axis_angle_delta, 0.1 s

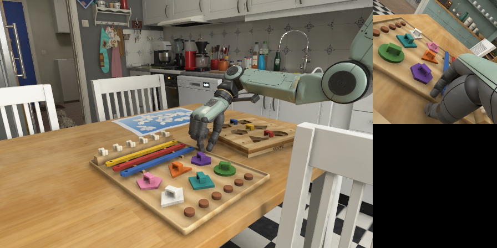R 590 -91 23, 9 16 -98, 49 85 18, 5, tips 20 38 149, 21 73 150, 8 52 90, -13 48 79. Camera 376 633 321, 34 -90 -28, -94 -35 -2

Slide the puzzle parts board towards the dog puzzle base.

position: 0.0 0.0 0.9; rotation: -0.57 0.82 0.07 0.4; gripper: 0.8; thumb: 0.0 -0.5 0.1; index: 0.1 -0.3 -0.1; middle: 0.0 0.0 0.0; ring: 0.0 0.0 0.0
